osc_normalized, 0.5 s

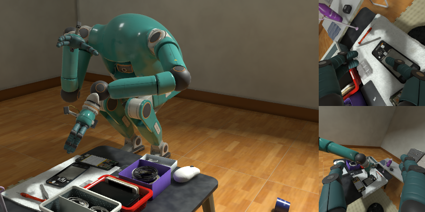R 537 72 410, 61 78 -12, 77 -55 34, 126, tips 0 -75 146, 12 74 147, -12 74 147. L 788 260 113, 68 -3 -73, -56 -66 -49, 59, tips 0 39 137, 12 -38 138, -12 -37 139. Camera 1520 1090 610, -80 -52 -30, -54 84 1

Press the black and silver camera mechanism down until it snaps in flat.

[0.000, 0.000, 0.000, 0.000, 0.000, 0.000, -1.00, 0.000, 0.000, 0.000, 0.000, 0.000, 0.000, 0.000, 0.000, 0.000, -0.090, -0.009, 0.105, 0.001, -0.184, 0.007, 0.06, 0.000, 0.000, 0.000, 0.000, 0.000, 0.000, 0.000, 0.000, 0.000]
